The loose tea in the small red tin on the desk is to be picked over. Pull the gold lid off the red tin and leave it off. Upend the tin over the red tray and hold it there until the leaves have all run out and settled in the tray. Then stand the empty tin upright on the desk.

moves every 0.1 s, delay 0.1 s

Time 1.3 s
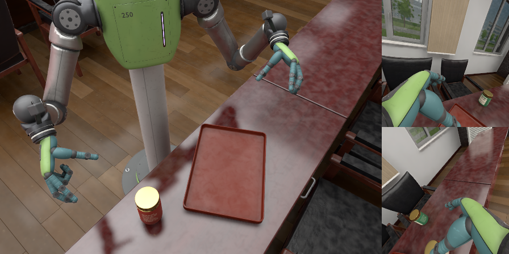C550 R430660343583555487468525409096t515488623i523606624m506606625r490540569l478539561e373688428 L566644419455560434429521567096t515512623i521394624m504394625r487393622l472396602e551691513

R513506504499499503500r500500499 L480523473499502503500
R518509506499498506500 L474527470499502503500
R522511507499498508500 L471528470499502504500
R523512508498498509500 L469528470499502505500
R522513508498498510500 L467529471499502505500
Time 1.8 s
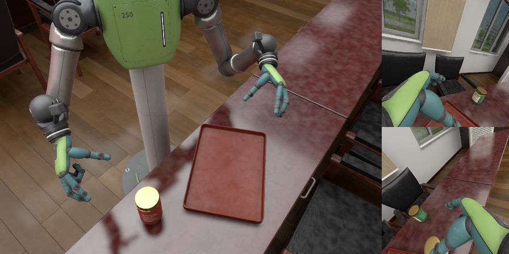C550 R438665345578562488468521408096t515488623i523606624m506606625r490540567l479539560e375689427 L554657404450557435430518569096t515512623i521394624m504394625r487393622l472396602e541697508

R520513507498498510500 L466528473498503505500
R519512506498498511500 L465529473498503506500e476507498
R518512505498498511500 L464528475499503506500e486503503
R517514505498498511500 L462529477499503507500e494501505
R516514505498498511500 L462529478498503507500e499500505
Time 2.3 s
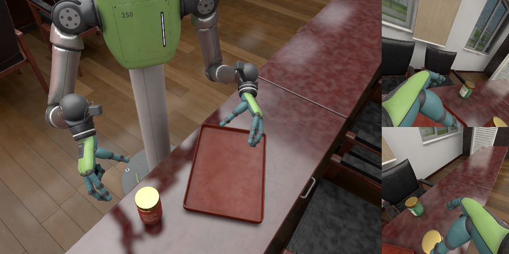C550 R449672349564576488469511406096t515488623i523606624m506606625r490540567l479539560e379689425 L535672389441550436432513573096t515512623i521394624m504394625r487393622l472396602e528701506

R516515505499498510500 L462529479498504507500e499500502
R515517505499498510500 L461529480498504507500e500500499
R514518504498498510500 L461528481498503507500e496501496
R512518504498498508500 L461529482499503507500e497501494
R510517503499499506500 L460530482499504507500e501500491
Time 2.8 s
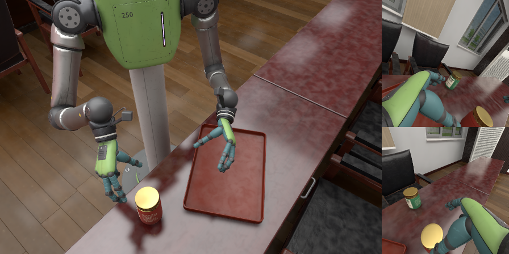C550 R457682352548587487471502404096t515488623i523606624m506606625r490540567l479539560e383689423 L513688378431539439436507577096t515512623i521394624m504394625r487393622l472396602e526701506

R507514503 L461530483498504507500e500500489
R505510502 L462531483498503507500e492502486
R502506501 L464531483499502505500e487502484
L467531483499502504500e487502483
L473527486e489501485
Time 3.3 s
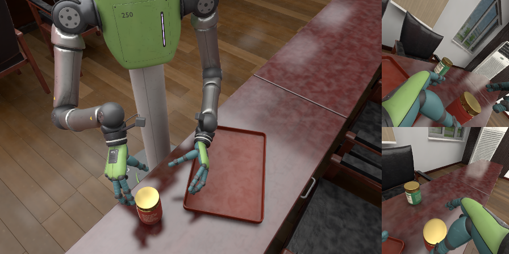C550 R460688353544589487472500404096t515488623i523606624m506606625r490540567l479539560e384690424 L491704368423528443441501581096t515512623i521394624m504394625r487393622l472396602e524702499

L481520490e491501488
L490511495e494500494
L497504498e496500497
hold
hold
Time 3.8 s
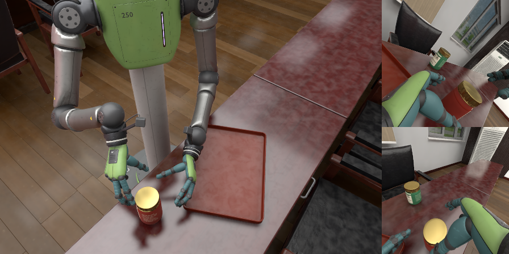C550 R460688353544589487472500404096t515488623i523606624m506606625r490540567l479539560e384690424 L482714363422526444442501581096t515512623i521394624m504394625r487393622l472396602e520702494

R501501500 L499500499
R503505499 L495501496
R505510498 L490501492
R507516498 L483503487
R508521498 L478505483
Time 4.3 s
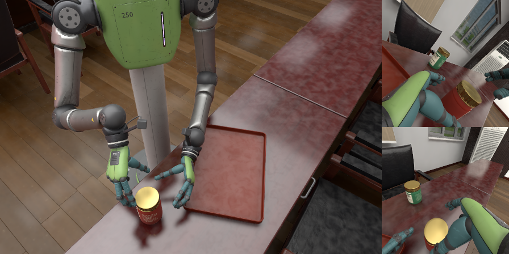C550 R461691352544589487472500404096t515488623i523606624m506606625r490540567l479539560e385691425 L480714362422526444442500581096t515512623i521394624m504394625r487393622l472396602e517702492

R508521498 L477507482
R506519498 L478508484
R503516499 L483509488e492497485
R501514500 L486510490e498497487
R501512500 L490509492
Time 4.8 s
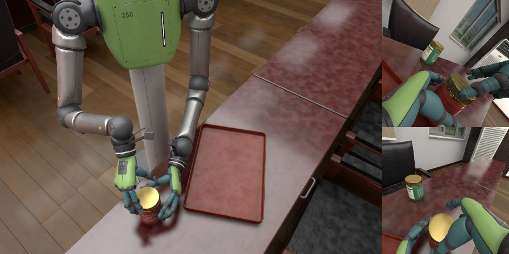C550 R465701351544589487472500404096t515488623i523606624m506606625r490540567l479539560e386693428 L468718353421526444442500581096t515512623i521394624m504394625r487393622l472396602e509701483

R500510499 L492508495
R500505500 L497505498
hold
R500500500
hold
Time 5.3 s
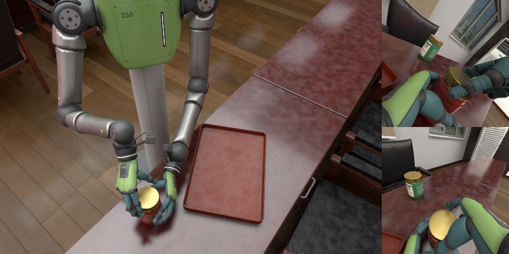C550 R465705351544589487472500404096t515488623i523606624m506606625r490540567l479539560e386694430 L465721351422526444442500581096t515512623i521394624m504394625r487393622l472396602e508701479

Rt500503501i500494501m500497500 Lt500498501i500502501m500503500r500503500l500502501
Rt500505501i500492501m500495500 Lt500496501i500505501m500505500r500505500l500503502
Ri501493501m500495500 Lt500496501m500505500r500505500
Rt500505501i501495500m500495500 Lt500494501i500506500m500505500r500505500
Rt500506500i500495500m500495500 Lt500494500i500505500m500505500r500505500l500503502
Ri500496500m500495500 Lt500495500i500505500m500505500r500505500l500504502
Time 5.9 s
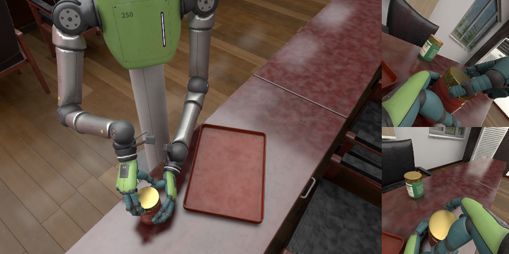C550 R465705351544589487472500404090t515493624i524597626m506601625r490540567l479539560e386694430 L465721351422526444442500581092t515507624i521400625m504399625r488399622l472398604e508701479

Rt500504500i500495500m500495500 Lt500496500i500505500m500505500r500505500
Rt500505500i500495500m500495500 Lt500495500i500505500m500505500r500505500l500502501
Rt500505500m500495500 Lt500495500i500505500m500505500r500505500l500502501
Rt500505500i500495500m500495500 Lt500495500i500506500m500505500r500505500l500502501
Rt499500500i500495500m500495500 Lt500495500i500501500m500505500r500505500l500503501
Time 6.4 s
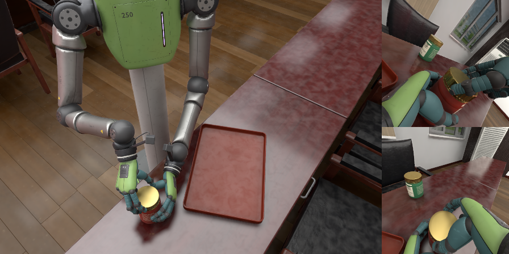C550 R465705351544589487472500404074t515501624i524589625m506593625r490540567l479539560e386694430 L465721351422526444442500581076t515499624i521408625m504407625r488407622l472403606e508701479

Ri500501500m500495500 Lt500498500i500501500m500501500r500506500l500505502
Ri500501500m500495500 Lt500483500i500508500m500503500r500502500l500508502
Rt501508501i500497500m500498500r500500499l500500499 Lt501468498i500516500m500507500r500503500
Rt501524500i499488500m500491499r500500497l500500498 Lt502457494i500521499m500510499r500505500
Rt502538496i499481499m500484497l501500497
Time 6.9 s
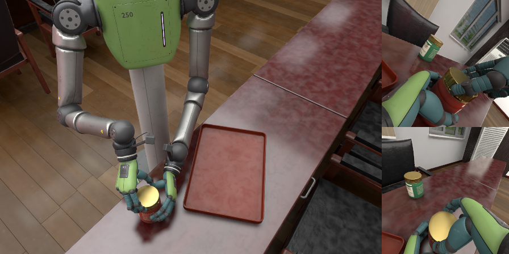C550 R465705351544589487472500404072t515501624i524588625m506588625r490540566l479539560e386694430 L465721351422526444442500581071t516497624i521411625m504410625r488410621l472412609e508701479

Rt502541494i498479498m500480496r500500497 L500500499t502458493i499522499m500512499l501504501
R500498500r500500497l501501497
R500496500i498479498m500479496r500500497 L500501500
R500493500t503540493r500500497l500500498 Lt501458492
R500492500r500500497l500500498 L500502500
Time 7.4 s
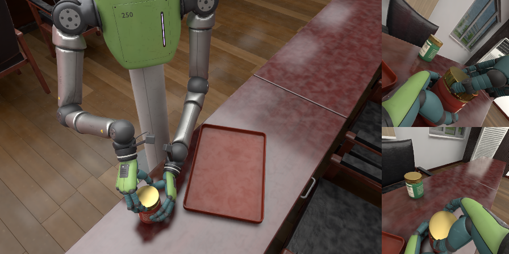C550 R465705351544589487472500404068t515504625i524587625m506588625r490540562l479540555e386693430 L465721351422526444442501581070t517496625i521411625m504410625r487410621l472413609e508700479

R500490500e499496493
R500488500r500501497l500501498
R499486500 Le506500499
R500485500 L500501500t499459492r501506500l500502500
R500486500r500501499l500501499 L500500500
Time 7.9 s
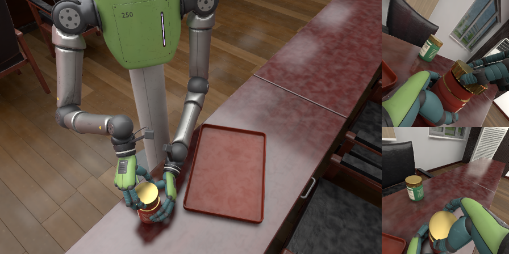C550 R465698351544589487472500404068t515504625i524587625m506588625r490541558l479540552e387692426 L465721350422526443442501581070t517496625i521411625m504410625r487410621l472413609e509700479

R500489500
R500494500
Rr500501499l500501499
Lt498459493
hold
R499500499
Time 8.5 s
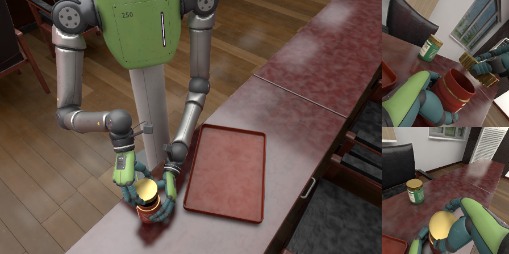C550 R465694351544589487472500404068t515504625i524587625m506588625r490542556l478542551e388691425 L465721350422526444442500581070t516496624i521411625m504410625r488410621l472413609e509700479

R495498494500499500500
R488496487 L501499501
R479497477500498500500 L503493501500500498500
R473500469500497500500 L506487503499500495500e504501505
R468507466500497500500 L514482507497499491500e507503511
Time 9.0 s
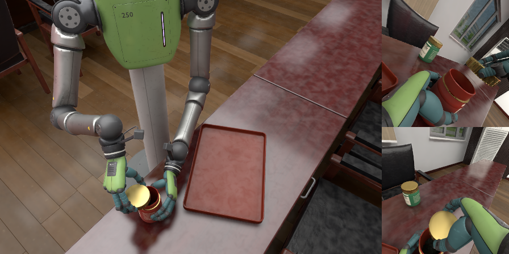C550 R458693344544589488474500403068t515504625i524587625m506588625r490542556l478542551e384689423 L466719351422528444442502581070t516496624i521411625m504410625r488410621l472413609e509701479

R468515465500497500500 L523480512496498487500e510504517
R471526469500496500500 L531481516495498485500e516503521
R476536473500496500500 L538485518495498483500
R483544481500496500500 L542488520496498483500
R488547488499497500500 L544490521496498483500
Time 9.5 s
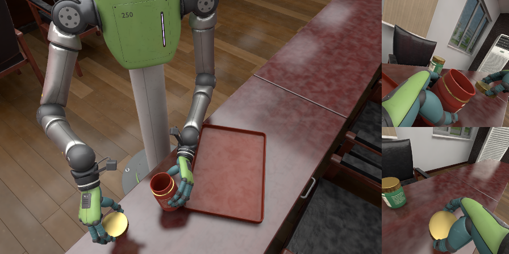C550 R443706327545589492481501402068t515504625i524587625m506588625r490542556l478542551e374685421 L482711359434543438442524578070t516496624i521411625m504410625r488410621l472413609e516702489

R493545493 L545493522496498483500
R498538497 L544494522496498484500
R499531499 L545496521497498484500
R500523500 L543497521498498485500
R500518500 L544498521498498485500
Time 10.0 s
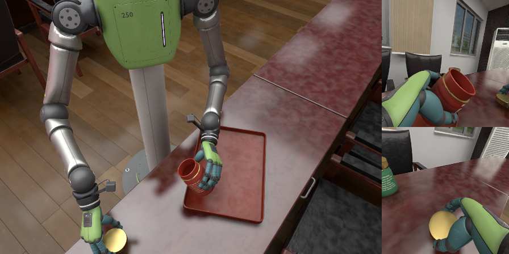C550 R440727324545589492483500401068t515504625i524587625m506588625r490542556l478542551e375688425 L508708370453557433451546574070t516496624i521411625m504410625r488410621l472413609e532700503

R500514501 L545499522498498485500
R500508501 L545499522498498485500
L545500522498498485500
L544501521498498486500
L544501521499498486500
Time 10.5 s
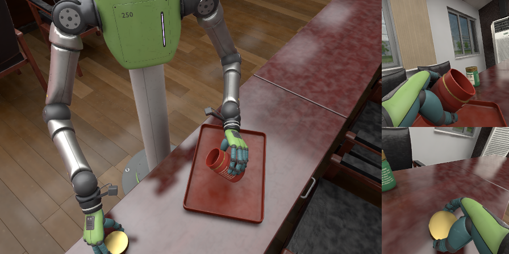C550 R440732325545589492483500401068t515504625i524587625m506588625r490542556l478542551e376689426 L536707384475565429465563570070t516496624i521411625m504410625r488410621l472413609e548692519

L543502521499499486500
L540502519499499487500t498459492i500522498m501512498l501503501
L532502516500498490500
L522502511500498493500
L512501506500499496500
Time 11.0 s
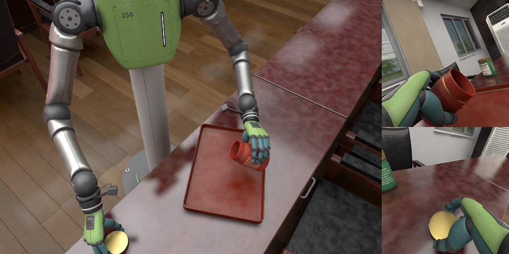C550 R440732325545589492483500401068t515504625i524587625m506588625r490542556l478542551e376689426 L555708393491568428477569568070t514496624i521412625m504410625r488410621l472413609e554685528

hold
hold
L500500499
Lt501458493m501511499r500506500
L500500500
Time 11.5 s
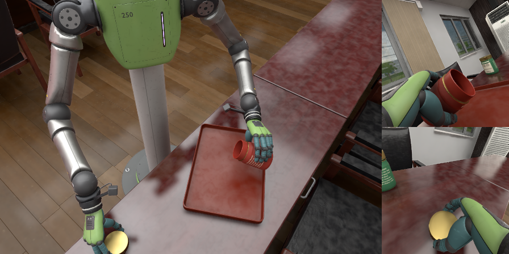C550 R440732325545589492483500401068t515504625i524587625m506588625r490542556l478542551e376689426 L557708393492568428478570568070t514496624i521412625m504410625r488410621l472413609e554685529

hold
hold
hold
hold
Rt503532496i498483498m499483497r499501499 L500500500500501496500
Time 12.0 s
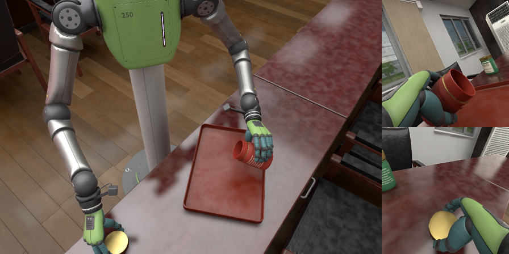C550 R440732325545589492483500401068t515504625i524587625m506588625r490542556l478542551e376689426 L557708393492568428478570568070t514496624i521412625m505410625r488410621l472413609e554685529

Rt501512500i499493500m500494500r500501500 L499500500500501492500
Rt500499500i500501500m500501500r500499500 L499500500499501489500
Rr500499500 L498501500499501485500
Rt500499500i500502500m500502500 L498503500500502482500t502458493m500511499
Rt500499500i500502500m500502500 L498504500500502481500
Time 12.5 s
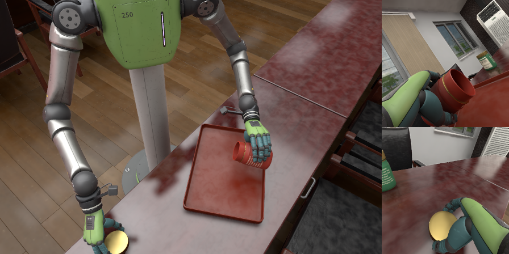C550 R440732325545589492483500401072t515501624i524588625m506590625r490542556l478542551e376689426 L556709393505568427494573568070t514496624i521412625m505410625r488410621l472413609e552686529

Rt500496500i500506500m500505500r500500501l500499501 L498504500499502481500
Rt500491500i500511500m500510500r500498503l500498504 L498504500499502482500
Rt500490499i499510500m500512500r500499506l500499503 L498503500500502482500
R500499500r500499504l501499505 L498503500500502481500
R500493500i500504500e496496496 L498501501499502481500
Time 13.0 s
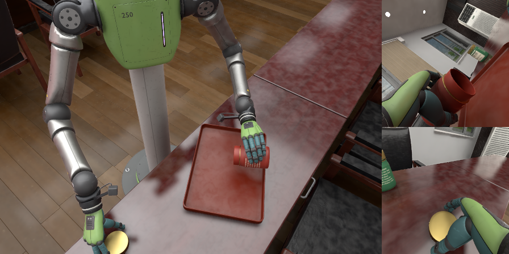C550 R440732325545589492483500401094t515492624i524600625m506601626r490540560l478540554e376689426 L556711393526562426523570567070t516496624i521412625m504410625r488411621l472413609e548689529

R499486500t500499500r500501504l500500503 L498500501499502481500
R497478501r500500504l500500502 L497498500500502482500
R495472502r500501503 L496496500500502482500t502456492i499524498m500514499
R489465504r500500502 L495494501499502481500
R483459507l501500501 L494493501499502481500
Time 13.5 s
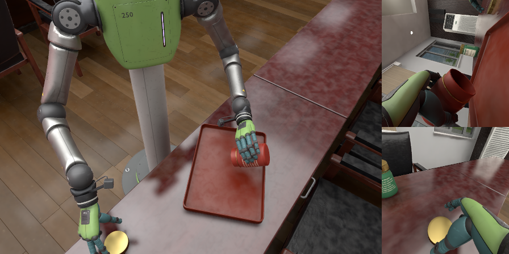C550 R438721325545589492483500401096t515490624i524603625m506604625r490541565l478540558e373687425 L555709393543549424549558565070t516496624i521412625m504411625r487411621l472413609e544691529

R476457511 L493492501499502481500
R472458513501499500500l500499501 L493491500500502482500
R468461514l500499501 L494489500500502481500
R469465513 L496490500499502481500
R475474511 L495491501499503482500
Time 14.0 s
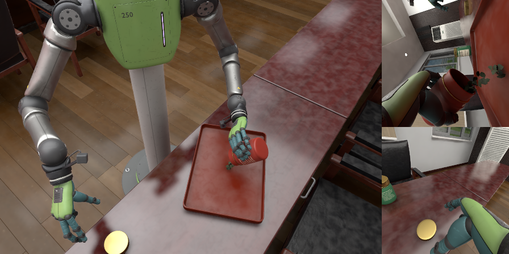C550 R422696332545589492483500401096t515490624i524603625m506604625r490541566l479539560e355678427 L552703393555527421571535562070t517496624i521412625m504411625r487411621l472414609e543691530

R482483507 L495492501500502482500
R491492503 L496494501500502482500
R497498501 L497495500499502483500
L499497500499501487500
L499499500500501491500
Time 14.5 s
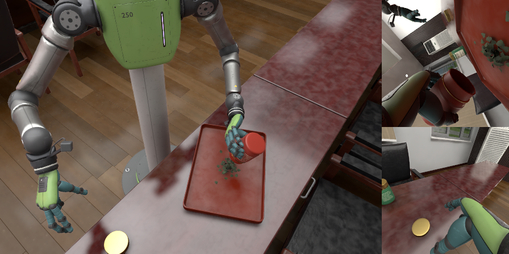C550 R417692334545589492483500401096t515490624i524603625m506604625r490541566l479539560e351676428 L550699394558510419580513559070t517496624i521412625m504411625r487411621l472414609e544690531

hold
L500500500
hold
L500500500500500500500
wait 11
L500500500500500503500
L501500500500499507500
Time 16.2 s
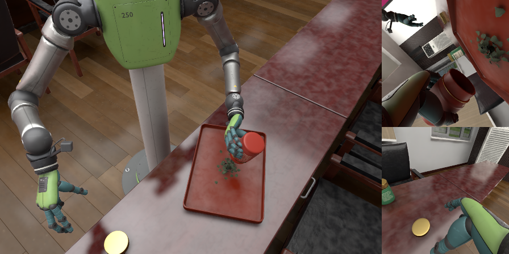C550 R417692334545589493483500401096t515490624i524603625m506604625r490541566l479539560e351676428 L550699394558507419581509558070t517496624i521412625m504411625r487411621l472414609e544690531

L502502500500498512500
L503504500501498516500
L503506500501498518500
L504507499500498518500
L505509499500498519500
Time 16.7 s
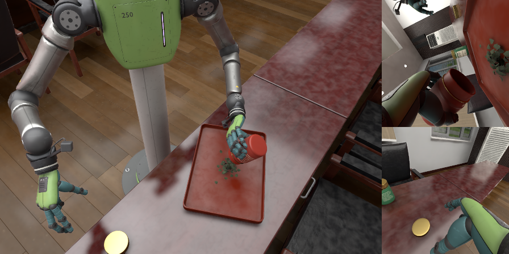C550 R417692334545589493483500401096t515490624i524603625m506604625r490541566l479539560e351676428 L552702394556525421572532561070t517496624i521412625m504411625r487411621l472414609e544690531

L506510499501498519500
L506510499501498519500
L506509500500498519500
L506508500500498519500
L505507499501499519500
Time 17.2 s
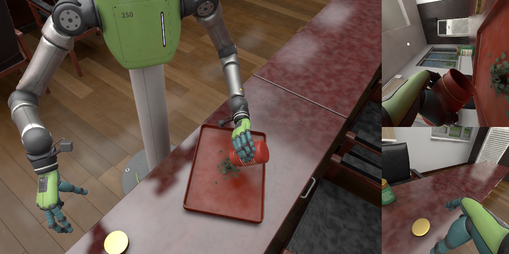C550 R417692334545589493483500401096t515490624i524603625m506604625r490541566l479539560e351676428 L554708393546545423554555564070t517496624i521412625m504411625r487411621l472414609e543691530

L502504498501499519500
L497502497501500519500
L491500494501501519500
L486499492501500519500
L481498490502500519500
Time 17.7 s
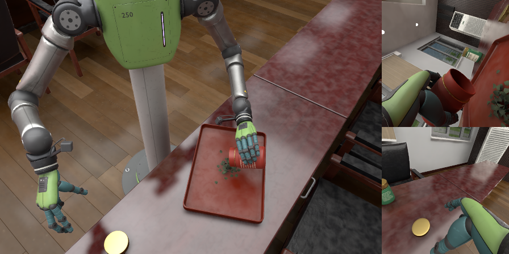C550 R417692334545589493483500401096t515490624i524603625m506604625r490541566l479539560e351676428 L552710391529559424533568565070t517497624i521412625m504411625r487411621l472414609e547690528

L476497488502501519500
L473496486501501519500
L470497485502500518500e499505483
L466497483502500519500e497506481
L463496482502501519500e492509479
